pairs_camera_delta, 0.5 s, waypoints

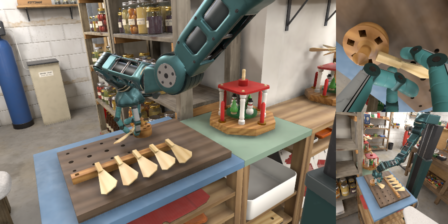R -118 59 836, 8 94 34, -56 33 -76, 35, tips 0 29 106, 21 12 153, -21 12 152. Base. Camera 1213, -6 -93 -36

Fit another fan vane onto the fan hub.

position x=-6 y=-22 z=-21 rotation rx=+0.3 ry=-3.6 rz=-1.4 grip=-1 thumb thumb_x=+0 thumb_y=+0 thumb_z=+0 index index_x=+0 index_y=-1 index_z=+0 middle middle_x=+0 middle_y=+0 middle_z=+0 | base forward=+0 left=+0 turn_left=+0.0
